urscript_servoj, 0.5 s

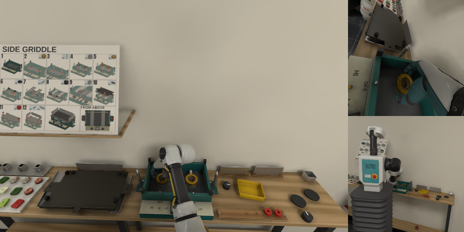R joints 35 -10 79 15 -85 -40, 588 -82 62, 0 -1 -100, 70 71 0, 69, tips 15 5 124, 24 89 125, 7 89 125, -10 40 64, -21 38 58. Torso joints 391. Base. Head -13 28. Camera 88 -23 680, 85 -20 -49, -23 -97 0
servoj([0.6087, -0.1777, 1.3787, 0.2588, -1.4782, -0.6895])
rq_move(72)
set_thumb([0.015, 0.005, 0.124])
set_index([0.024, 0.089, 0.125])
set_middle([0.007, 0.089, 0.125])
set_ring([-0.010, 0.040, 0.064])
set_little([-0.021, 0.038, 0.058])
set_torso([0.391])
set_base([0.000, 0.000, 0.0000])
set_head([-0.2281, 0.4913])

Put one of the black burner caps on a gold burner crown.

servoj([0.6256, -0.1724, 1.4568, 0.2442, -1.5647, -0.6437])
rq_move(63)
set_thumb([0.015, 0.003, 0.124])
set_index([0.024, 0.090, 0.125])
set_middle([0.007, 0.090, 0.125])
set_ring([-0.010, 0.040, 0.066])
set_little([-0.021, 0.039, 0.060])
set_base([0.000, 0.000, -0.0001])
